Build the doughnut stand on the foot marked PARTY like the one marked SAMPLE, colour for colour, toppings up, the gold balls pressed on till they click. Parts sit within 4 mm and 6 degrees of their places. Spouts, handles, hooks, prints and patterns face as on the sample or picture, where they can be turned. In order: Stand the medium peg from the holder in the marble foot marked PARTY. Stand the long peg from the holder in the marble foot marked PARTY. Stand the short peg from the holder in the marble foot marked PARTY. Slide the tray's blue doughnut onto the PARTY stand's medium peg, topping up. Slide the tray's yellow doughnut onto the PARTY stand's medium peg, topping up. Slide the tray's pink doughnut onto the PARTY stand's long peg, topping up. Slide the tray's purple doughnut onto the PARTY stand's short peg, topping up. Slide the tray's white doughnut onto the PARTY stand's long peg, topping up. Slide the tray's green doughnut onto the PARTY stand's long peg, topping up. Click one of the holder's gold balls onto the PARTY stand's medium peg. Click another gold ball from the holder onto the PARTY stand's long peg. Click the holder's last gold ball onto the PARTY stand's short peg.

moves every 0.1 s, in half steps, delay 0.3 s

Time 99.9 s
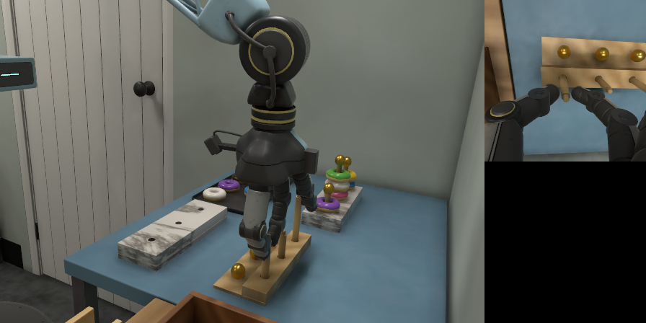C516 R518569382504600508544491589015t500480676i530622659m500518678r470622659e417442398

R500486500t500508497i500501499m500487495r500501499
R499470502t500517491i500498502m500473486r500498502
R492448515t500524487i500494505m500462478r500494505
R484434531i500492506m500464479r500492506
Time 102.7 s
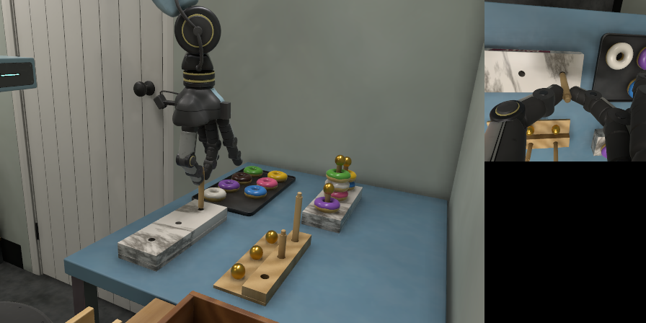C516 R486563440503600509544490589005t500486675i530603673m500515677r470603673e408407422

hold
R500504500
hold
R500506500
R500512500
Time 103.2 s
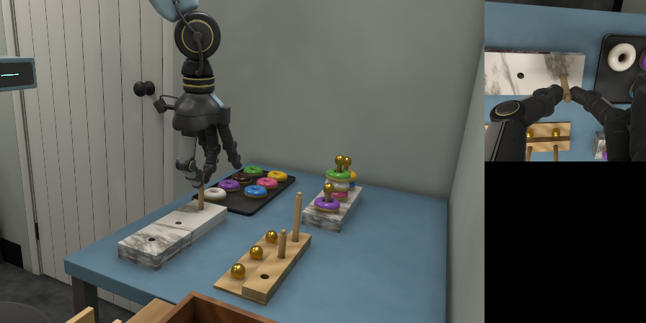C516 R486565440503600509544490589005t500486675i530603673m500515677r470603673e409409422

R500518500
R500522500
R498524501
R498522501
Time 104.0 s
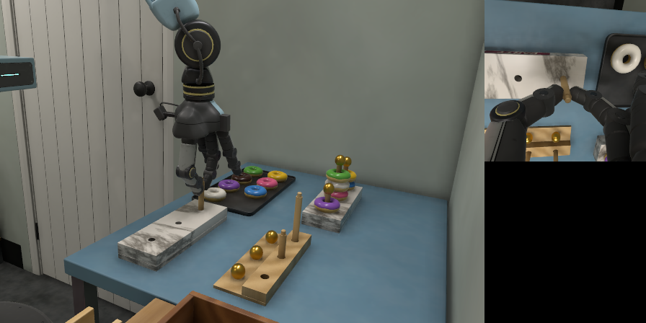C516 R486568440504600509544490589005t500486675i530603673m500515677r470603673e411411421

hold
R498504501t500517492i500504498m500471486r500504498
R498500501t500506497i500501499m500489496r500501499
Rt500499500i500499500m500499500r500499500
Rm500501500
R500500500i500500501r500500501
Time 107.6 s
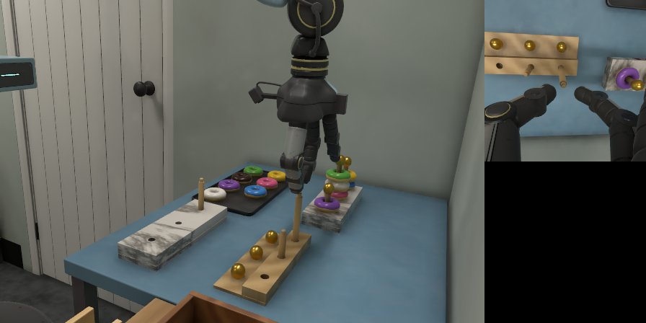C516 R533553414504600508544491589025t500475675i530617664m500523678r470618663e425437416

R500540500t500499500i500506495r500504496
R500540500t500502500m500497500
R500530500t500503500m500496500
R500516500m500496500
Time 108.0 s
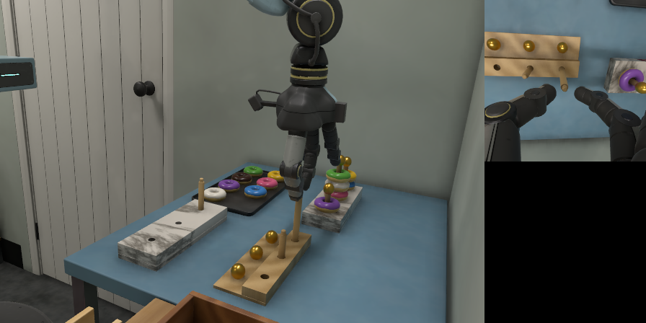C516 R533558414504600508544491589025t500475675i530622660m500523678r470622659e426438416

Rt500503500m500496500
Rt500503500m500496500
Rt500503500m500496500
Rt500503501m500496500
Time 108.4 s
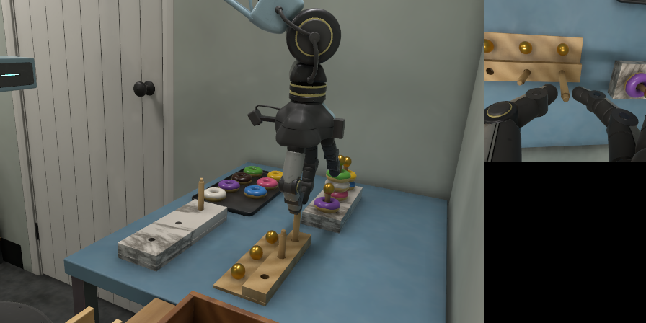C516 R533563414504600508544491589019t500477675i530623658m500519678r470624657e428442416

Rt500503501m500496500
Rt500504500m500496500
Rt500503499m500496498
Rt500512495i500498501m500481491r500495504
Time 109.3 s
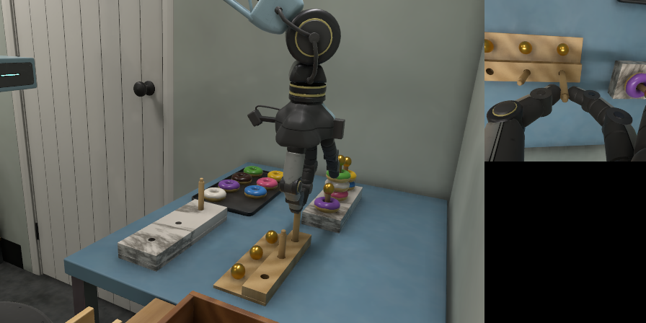C516 R533563414504600508544491589006t500483675i530618663m500512677r470621660e428442416

R494468500i500494504r500492505
R486452502r500492505
R466448505i500495503r500492505
R434460509r500492504
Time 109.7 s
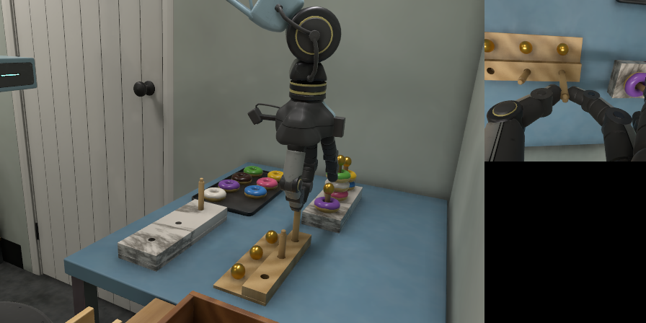C516 R533562414504600508544491589005t500484675i530610668m500512677r470611667e427441416

R412474513r500492504
R402484514i500497501r500494503
R401494516
R400498514i500497502e445440488
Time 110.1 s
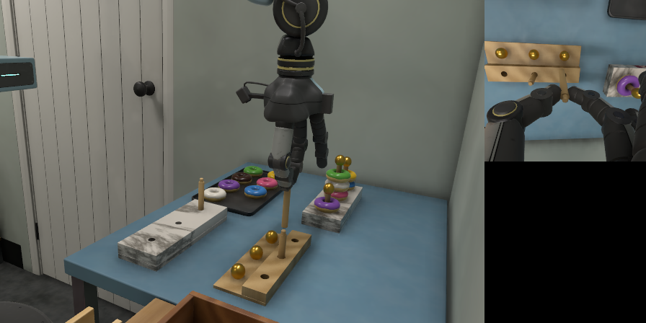C516 R526553415504600508544491589005t500484675i530604672m500512677r470601673e421429415

R400498514i500495502
R400498514
R405502515i500498501
R415508514i500498501
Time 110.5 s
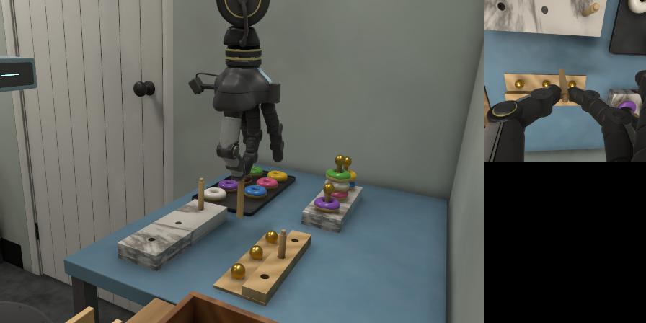C516 R504551418505600507544491589005t500484675i530601674m500512677r470595676e408413414

R434514509
R460516505
R482514503
R494508500
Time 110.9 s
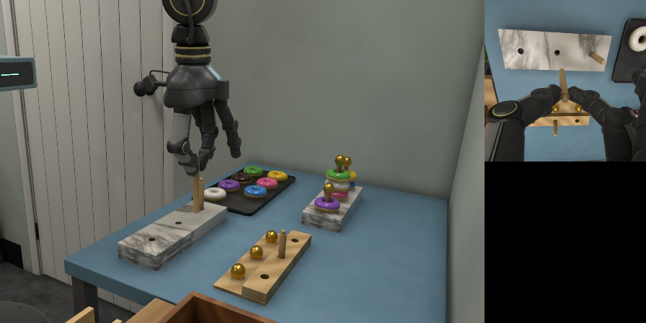C516 R484551421505600507544491589005t500484675i530597676m500512677r470595676e398402414

hold
hold
hold
hold
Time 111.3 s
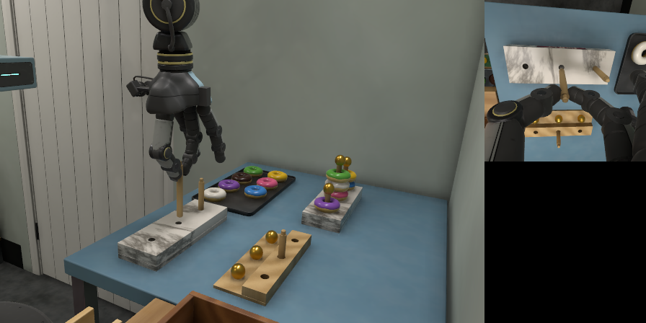C516 R478554422504600508544491589005t500484675i530595676m500512677r470595676e396401414

R499506502
R497514505
R497518505499500502500
R499518502
R501516502500500500500
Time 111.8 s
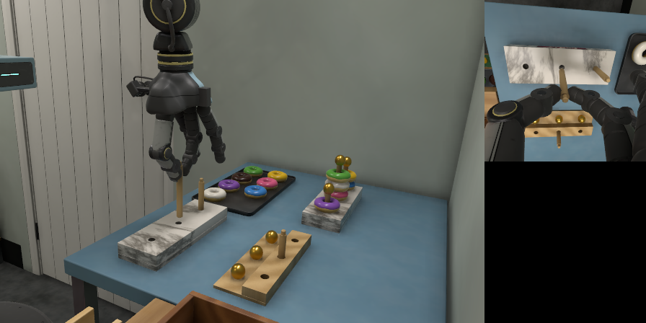C516 R478555422504600508544491589005t500484675i530595676m500512677r470595676e397401414

R500514500
hold
hold
hold
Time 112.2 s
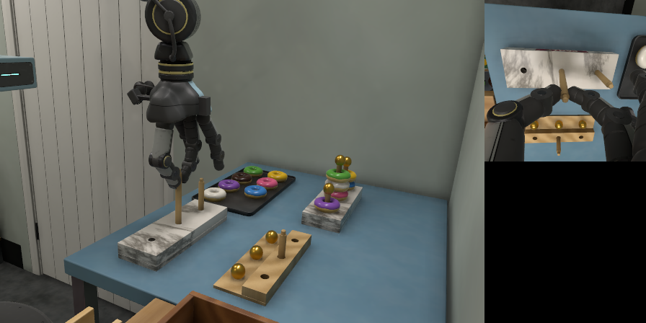C516 R478559423503600507544492589005t500484675i530595676m500512677r470595676e399403414

R498512501
R500518500
R500522500
R498524499
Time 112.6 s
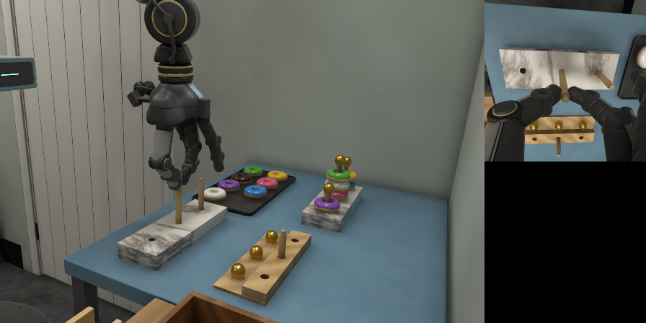C516 R478559423503600507544492589005t500484675i530595676m500512677r470595676e399404414

R498522499
R498518501
hold
hold
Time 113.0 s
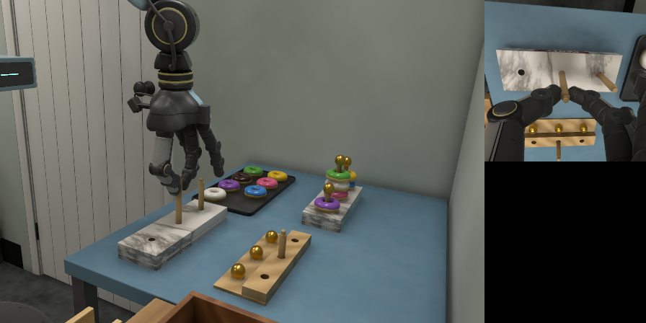C516 R478562423503600507544492589005t500484674i530595676m500512677r470595676e401405414

hold
R500504500t500518492m500472486
R500500500t500506498m500490496
R500500500t500499500m500499500
Rm500501500
hold
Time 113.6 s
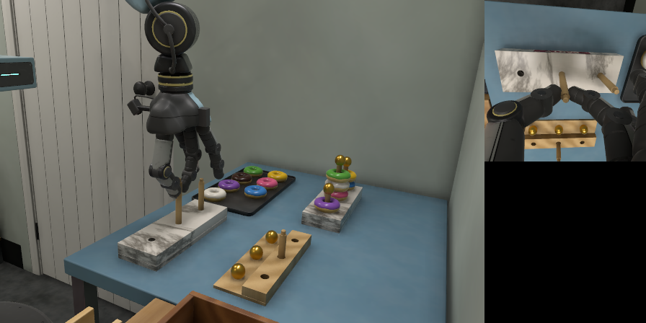C516 R478563423503600507544492589005t500484675i530595676m500512677r470595676e401406414

Rt500500499
Rt500497499m500502499
R500492500t500493500i500510495m500507500r500510495
R500480500t500491501i500517491m500509500r500517491
R505464497t500495501i500517490m500506501r500517490
R512454493t500499501i500514490r500516489
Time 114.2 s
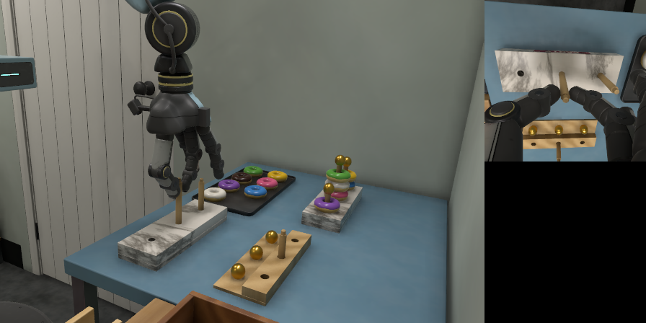C516 R478563423503600507544492589012t500480674i530595676m500516677r470595676e401406414

R536460480i500511492r500513490
R562478469i500510492r500510492
R582500459i500507494r500506495
R588512456
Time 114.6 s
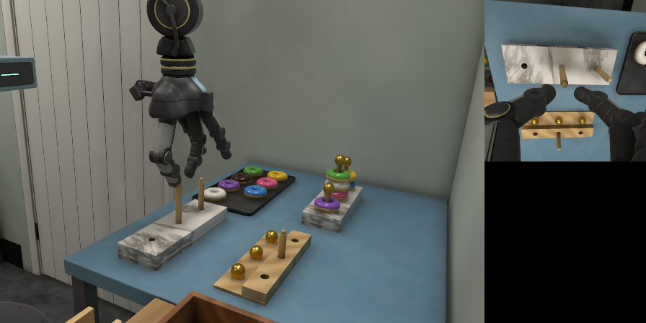C516 R480555421503600507544492589025t500475675i530615665m500523678r470616664e398403414

R587516454
R587518454499500498500i500501499
R586520456
R586522458
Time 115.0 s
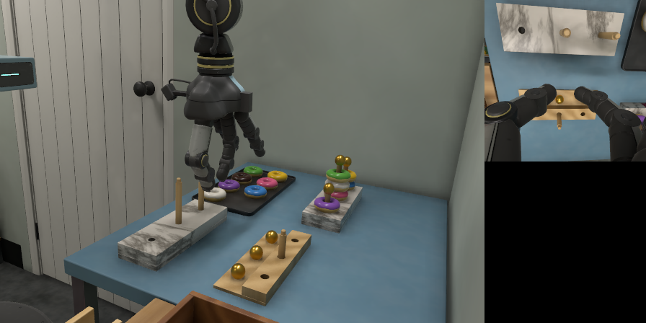C516 R497555413502600508544492589024t500475676i530624658m500523678r470624658e405411411

R580524460
R571528464
R550526476
R526522489
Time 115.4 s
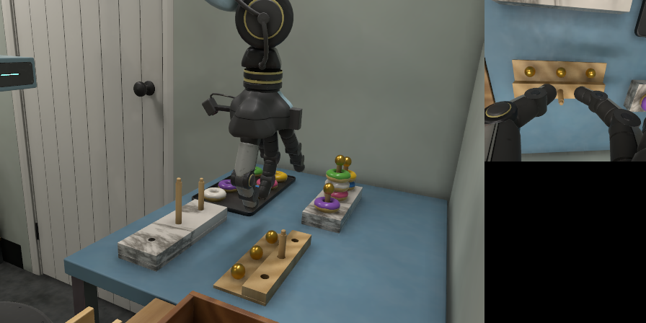C516 R516559403503600508544492589024t500475676i530624657m500523678r470624657e415427407

R509514495
hold
R502500499499500498500
hold
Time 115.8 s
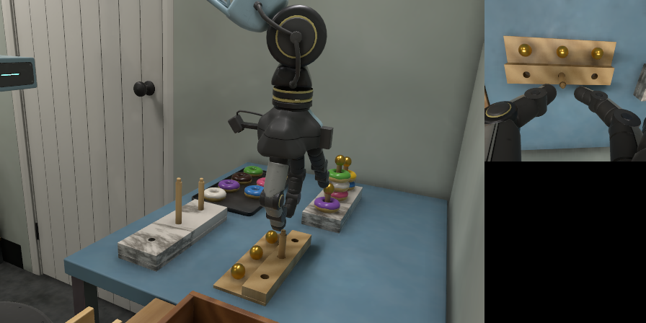C516 R525564399503600508545492589024t500475676i530624657m500523678r470624657e422440407

hold
R499510498
R499522496
R499534498
R498540499t500501500m500499500
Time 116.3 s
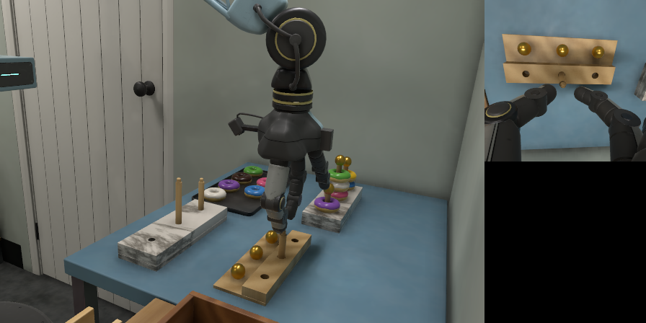C516 R525565398504600508544491589024t500475676i530624657m500523678r470624657e422440407

R498536501t500504500m500495500
R500524500t500504500
R500512500t500504500m500495500
Rt500504500m500495500
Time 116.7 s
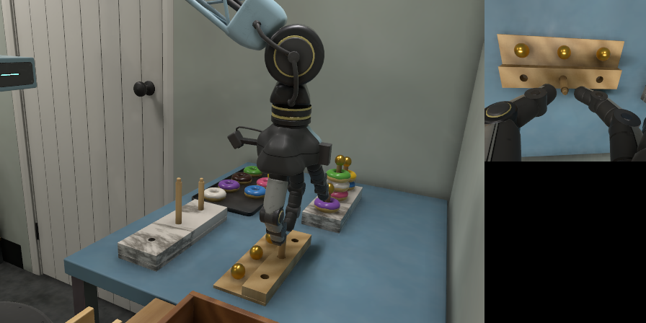C516 R525571398503600508545491589024t500476676i530624657m500523678r470624657e424444406

Rt500504500m500495500
Rt500504500m500495500
R500496500t500504500m500495500
R500486500t500508497i500497502m500486494r500498502
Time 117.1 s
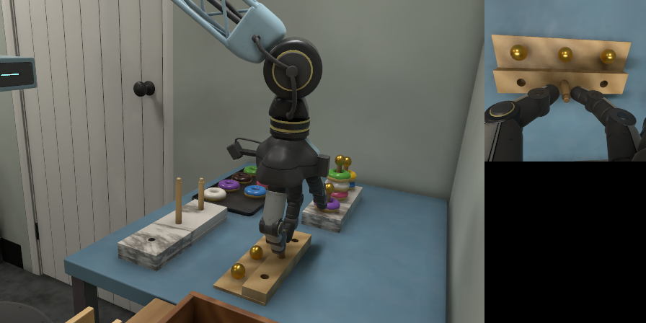C516 R525575398504600508545491589014t500480676i530624657m500517678r470624657e424446406

R498470501t500517492i500493506m500473485r500493506
R484446502t500525487i500492506m500463477
R466426503i500492506r500492506
R437428504t500524488i500492506m500463478r500492506
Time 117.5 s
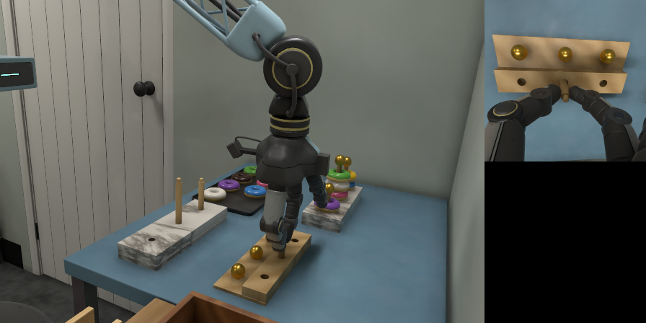C516 R525573398504600508544491589008t500483676i530623658m500514679r470624658e424445406

R413444509i500492505r500492506
R397460511i500492505r500492505
R392468512i500492505r500492505
R390478513i500492505r500493504
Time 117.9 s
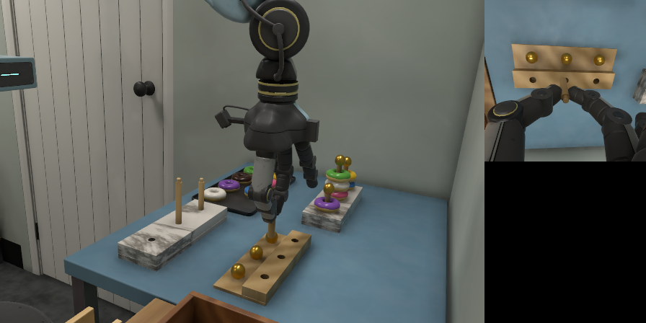C516 R518560399504600507544492589005t500484675i530614665m500512677r470615665e417431406

R390488513i500492504r500493504e433438491
R390500513i500491504r500494503e438448492
R393516510e449460495
R414540511i500496502r500496502e475484492
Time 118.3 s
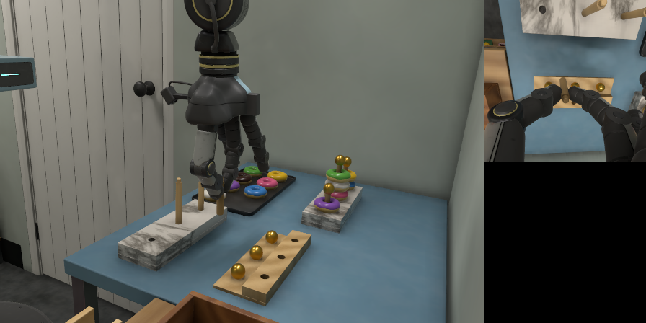C516 R495553401505600507544492589005t500484675i530604672m500512677r470605672e402412406

R438560506e497506488
R466556503r500496501e512516491
R486538502e514518492
R497518503e509510495
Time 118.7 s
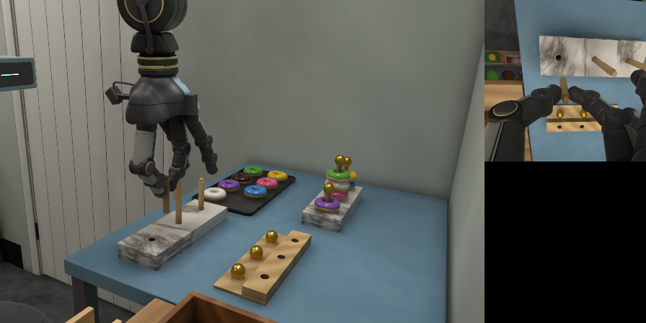C516 R473557404505600507544492589005t500484675i530595675m500512677r470599675e391404404

Re504504499
hold
hold
hold
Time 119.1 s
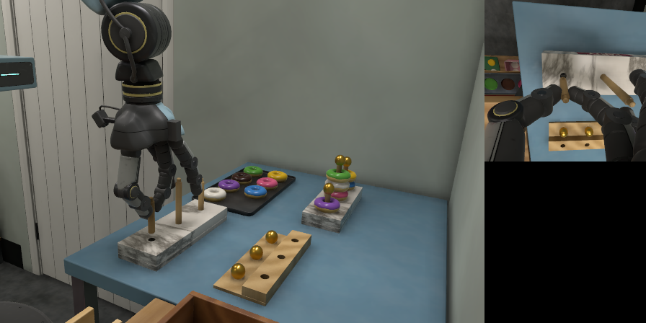C516 R469566404504600508544492589005t500484675i530595676m500512677r470595676e394407403

R500506500
R499514502
R499518504
R501518502
R500514500
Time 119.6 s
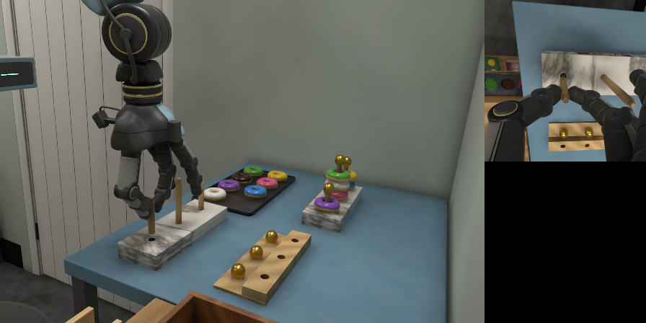C516 R469566404504600508544492589005t500484675i530595676m500512677r470595676e394407403

R500512500
hold
hold
R500504500
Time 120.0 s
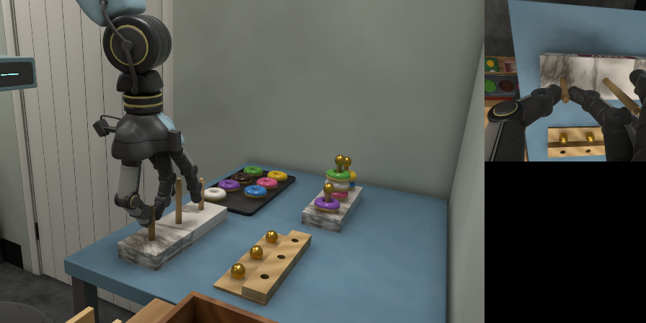C516 R469570404504600508544492589005t500484675i530595676m500512677r470595676e396409402

hold
hold
R498512501
R498518501
R500522500
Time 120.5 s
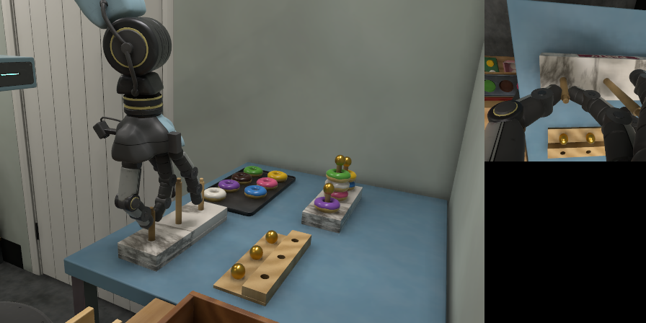C516 R469570405504600508544492589005t500484675i530595676m500512677r470595676e396409402

R500524500
R500522500
R500518500
hold
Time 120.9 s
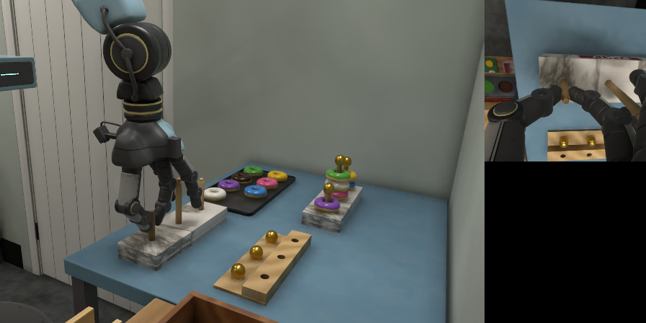C516 R469573405504600508544492589005t500484675i530595676m500513677r470595676e397411402

hold
R498504501t500518492m500471485
R498500501t500506498m500489496
R500500500t500499500m500499500
R500500500m500500499
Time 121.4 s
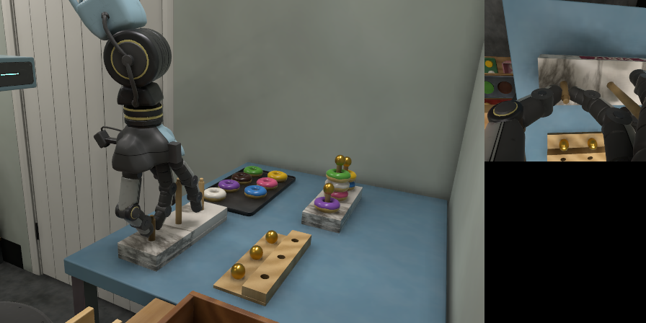C516 R469574405504600508544491589005t500485675i530595676m500513677r470595676e398412401

Rm500500499
Rt500500499m500500499
Rt500497500i500502499m500502500r500502499
Rt500492500i500511495m500508500r500511495
Rt500491500i500517491m500508500r500516491
R500490500t500495501i500516490m500505501r500516490
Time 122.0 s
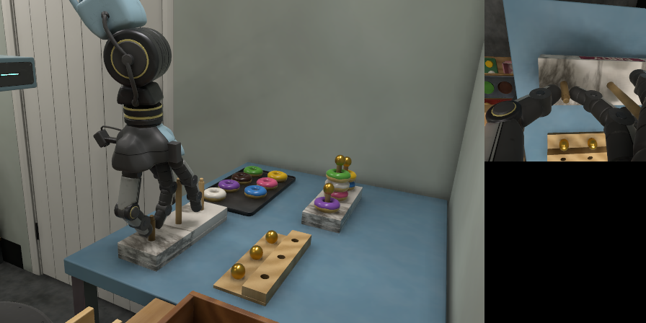C516 R469574405504600508544492589010t500482675i530595676m500516677r470595676e398412402

R500478500t500499501i500516489r500515490
R501456502i500512491r500511493
R502432506500502500500i500509493r500508494
R510414516501504502500i500506495r500506495
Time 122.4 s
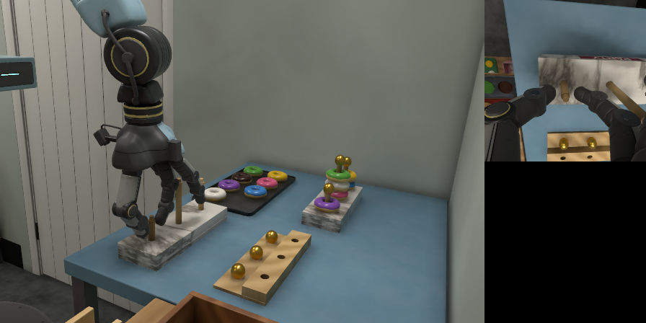C516 R469573405504600508544492589025t500475675i530612667m500523678r470611666e398411402

R520410530501508502500
R534426551500512500500t500496500m500504500
R545446569500516500500t500493500m500507500
R553472581499520502500t500490500m500510500
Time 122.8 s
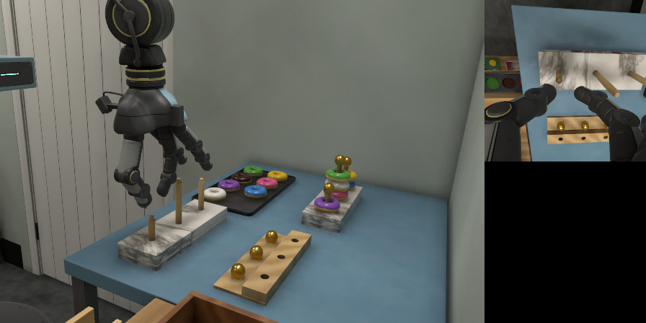C516 R470558407504600507546492588024t500475676i530623658m500523678r470623659e392403405

R558492584499520502500t500488500m500511500
R556508586500520500500t500488500m500511500
R556518584500520500500t500489500m500510500
R556526584498520501500
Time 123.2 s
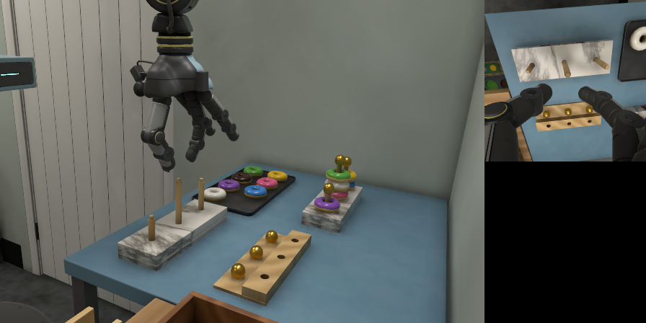C516 R480548422504600506557493582040t500468676i530624657m500531679r470624657e394397417

R556532584498520501500
R554534585498520501500
R553534581499520498500
R555534581499518498500
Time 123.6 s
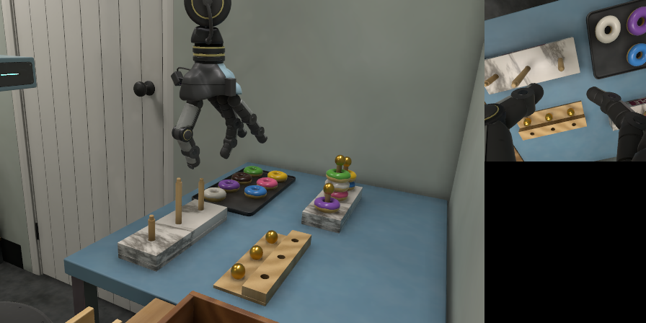C516 R492552441503600505569494572062t500456676i530624657m500542679r470624657e405401429

R553534583498518499500
R553538581498520501500
R553540581500520500500
R546546571499516498500
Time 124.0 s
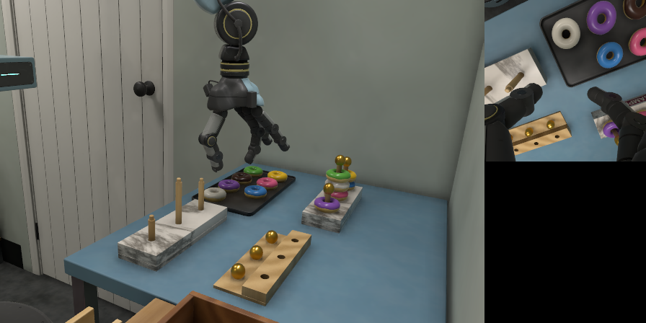C516 R504560459504600504579495561064t500456676i530624657m500542679r470624657e417409441

R539552560499512498500
R525546539499508498500
R511536518499504498500
R503518505499502498500
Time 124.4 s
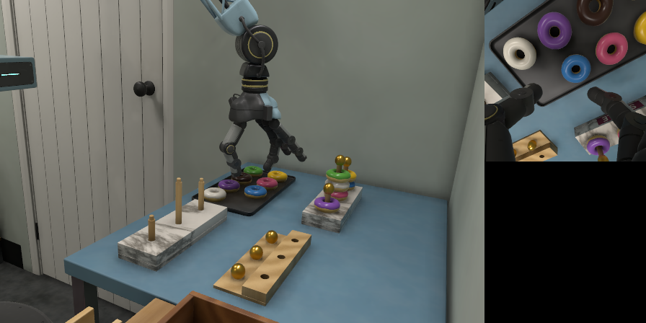C516 R514569475503600503587496549064t500455676i530624657m500542679r470624657e428420455

R500506500
hold
hold
hold
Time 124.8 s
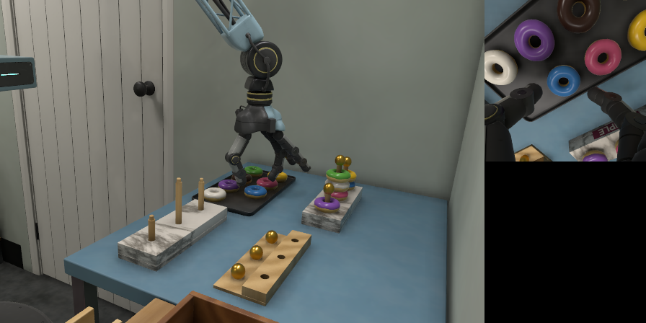C516 R517576480504600502589496546064t500455676i530624657m500542679r470624657e432427460

hold
R498508501
R496516501
R497526503
R499532502t500502500m500498500
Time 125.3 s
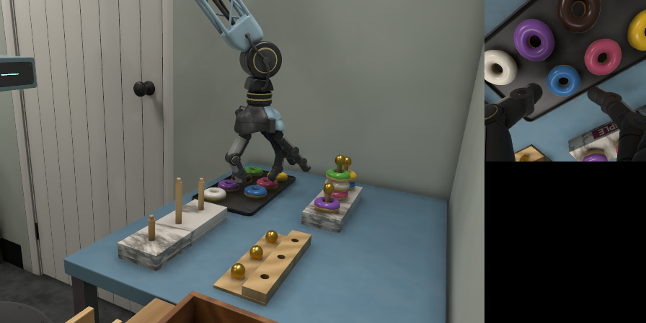C516 R517576479504600502588496546064t500455676i530624657m500542679r470624657e432427460

R498530501t500505500m500494500
R500520500t500509500m500491500
R500508500t500510500m500494500
Rt500505500m500494500
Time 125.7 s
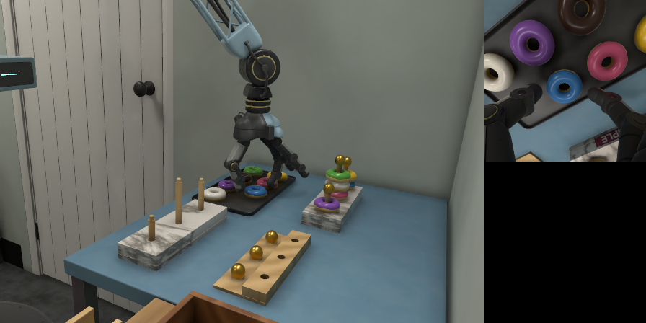C516 R516581480504600502589496546063t500456676i530624657m500542679r470624657e434430460

Rt500501499i500499501m500495498r500499501
Rt500501499i500494505m500492498r500494505
R500498500t500504499i500493506m500492498r500493506
R500486500i500492506r500492506
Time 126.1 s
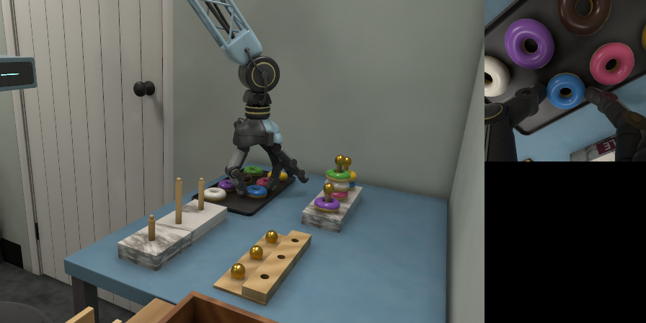C516 R516583480504600502588496546051t500463676i530624657m500537679r470624657e435432461

R498470499i500492506m500494499r500492506
R488448487500502500500i500492506r500493505
R477430469500504500500i500493505r500494504
R461428448500506500500
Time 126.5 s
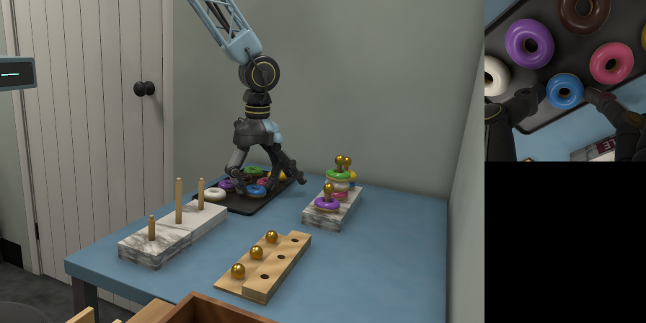C516 R516583480504600502588496546050t500462676i530618663m500534678r470617663e434431461

R448436431501508502500
R442448422501508502500
R439456419501510502500
R437462418501510502500r500498501
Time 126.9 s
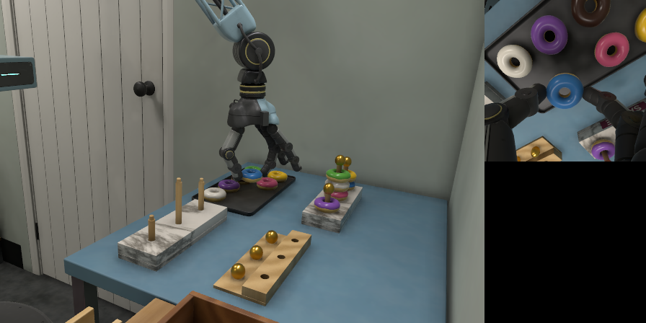C516 R512569474505600502590495544049t500462676i530609669m500534678r470610668e427419457

R438466417501510502500
R441472420501510502500
R446480430500508500500
R462494450498506501500
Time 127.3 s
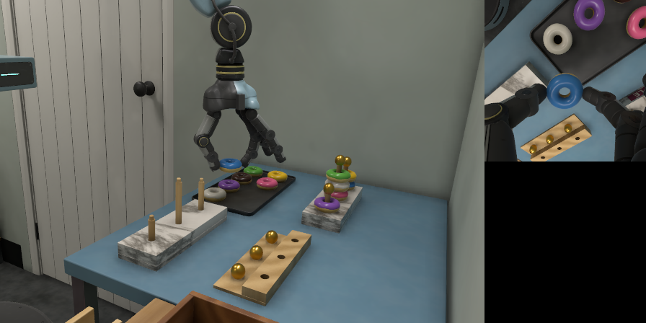C516 R499559456504600502592495538048t500462676i530609669m500534678r470609669e416406448

R478506471
R493510489
R499504498501500502500
hold
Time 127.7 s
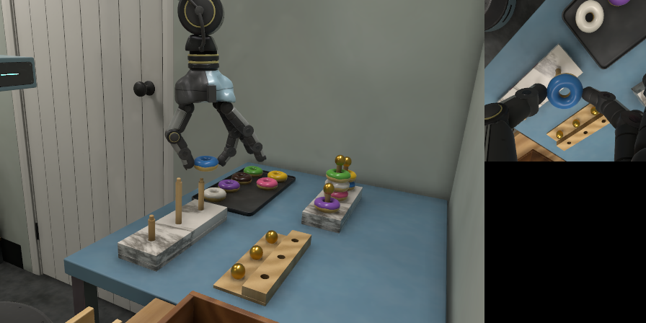C516 R488555442505600502594495532048t500463676i530609669m500533678r470607669e408399441

R500500500
R500502500
R500510500
R501520502
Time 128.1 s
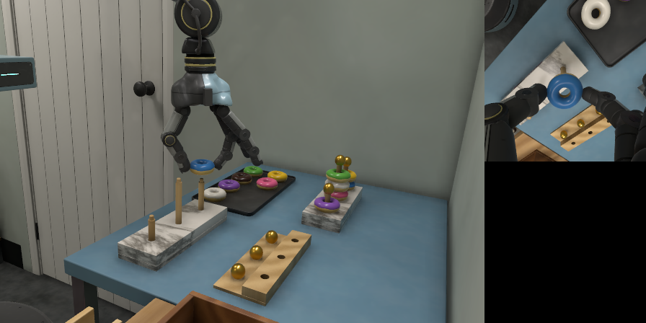C516 R487556440504600502595496532047t500463676i530609669m500533678r470607669e408400440

R501530502
R498536501
R498542501
R500546500
